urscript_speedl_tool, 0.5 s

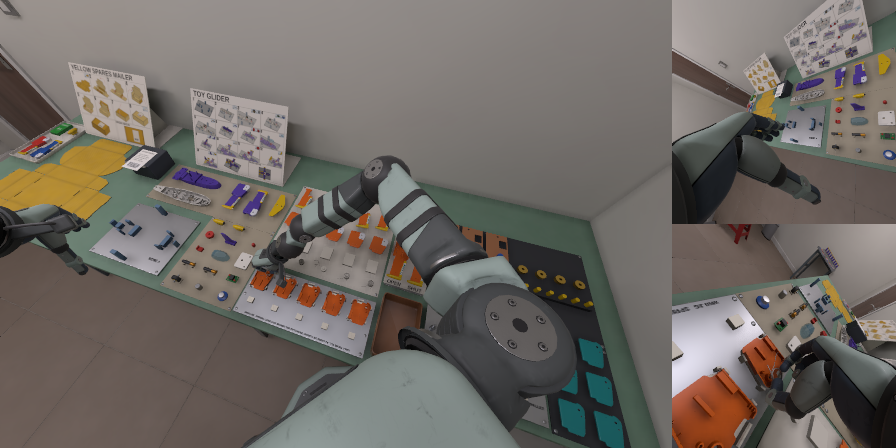R -208 718 331, 1 100 -1, -97 1 23, 5, tips 14 25 91, 15 50 92, 6 37 57, -8 35 50. L -424 360 213, 0 100 0, 52 0 -85, 81, tips 13 10 103, 18 -89 104, 3 -89 105, -11 -90 102. Base. Head -31 54. Camera 749, 0 81 58, 100 0 0

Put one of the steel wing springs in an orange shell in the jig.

speedl(in_tool([0.003, -0.001, 0.002, 0.00, 0.00, 0.00]), a=5) # right
rq_move(255) # right
set_thumb([0.000, 0.000, 0.000]) # right
set_index([0.001, -0.002, 0.000]) # right
set_middle([0.000, 0.002, -0.002]) # right
set_ring([0.000, 0.000, -0.002]) # right
speedl(in_tool([0.000, 0.000, 0.000, 0.00, 0.00, 0.00]), a=5) # left
rq_move(0) # left
set_thumb([0.000, 0.000, 0.000]) # left
set_index([0.000, 0.000, 0.000]) # left
set_middle([0.000, 0.000, 0.000]) # left
set_ring([0.000, 0.000, 0.000]) # left
set_base([0.000, 0.000, 0.000])
set_head([0.00, 0.00])
